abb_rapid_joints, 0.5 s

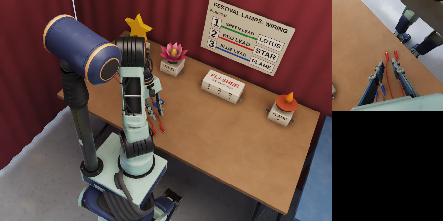R joints -50 10 -21 134 -17 52 158, 300 63 90, -6 -36 -93, -89 44 -11, 28. Torso joints 244. Base. Camera -525 -355 1273, 57 26 -78, 49 -87 7
MoveAbsJ [-49.7,9.8,-21.3,133.6,-16.8,51.8,157.9], vmax, fine, tool0;
g_MoveTo 27.6;
Set_torso [244.2];
Set_base [0.0,0.0,0.0];

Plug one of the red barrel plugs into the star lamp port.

MoveAbsJ [-48.9,12.6,-22.0,134.2,-16.6,49.8,160.4], vmax, fine, tool0;
Set_base [-0.1,0.1,0.0];
